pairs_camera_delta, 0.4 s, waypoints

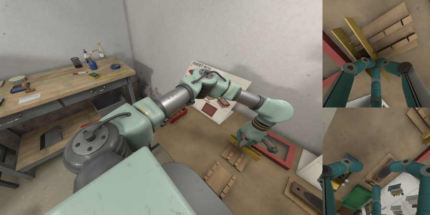R 467 251 272, 0 73 69, 67 -51 54, 53, tips 0 -35 136, 30 18 136, -30 17 136. L 406 183 547, 0 72 69, -78 43 -45, 2, tips 0 10 147, 7 -5 147, -7 -5 146. Base. Head 52 43. Camera 1411, 0 -73 -69

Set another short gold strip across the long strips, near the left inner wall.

R: position x=+0 y=+0 z=+0 rotation rx=-0.1 ry=+0.1 rz=-0.1 grip=+1 index index_x=+0 index_y=+0 index_z=+0 middle middle_x=+0 middle_y=+0 middle_z=+0 | L: position x=+0 y=-27 z=-26 rotation rx=+0.1 ry=-0.1 rz=-0.1 grip=-2 thumb thumb_x=+0 thumb_y=-4 thumb_z=-2 index index_x=-4 index_y=+4 index_z=-3 middle middle_x=+3 middle_y=+4 middle_z=-3 | base forward=+0 left=+0 turn_left=+0.0
